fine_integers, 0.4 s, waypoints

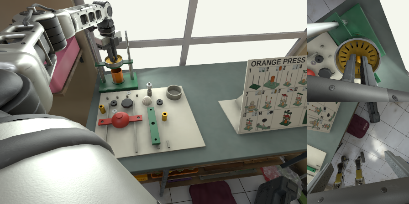R 505 -212 407, 0 0 -100, 0 -100 0, 110. L 444 618 158, 0 0 -100, 100 10 0, 12. Base. Head 41 48. Camera 99 52 539, 50 44 -74, 66 -75 0
50466,-21184,40674,-31388,-4,-36,11000,44394,61768,15822,21095,23273,48,1159,0,0,0,7219,8369

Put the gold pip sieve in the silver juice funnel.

50458,-21187,40644,-31387,-2,-36,11000,44371,61776,15850,21087,23281,61,2760,-4,7,5,7210,8371
